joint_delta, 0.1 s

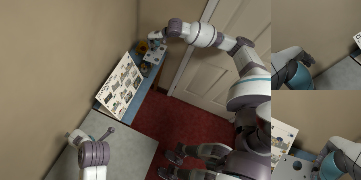R joints 19 69 -3 115 52 -75 38, 599 -511 1079, -1 0 -100, 98 -21 -1, 3, tips 21 41 153, 24 73 155, 9 56 78. L joints 81 66 -68 128 55 -80 61, 596 248 1148, 0 0 -100, -100 0 0, 119, tips 21 14 152, 30 -130 154, 6 -130 154. Torso joints 554. Base. Camera 347 257 1897, 21 -43 -88, -88 -47 2

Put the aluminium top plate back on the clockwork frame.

R558457443433469520461497t502515495i502486495m500500500 L501501501501501500500500t500500500i500500500m500500500 B500500500
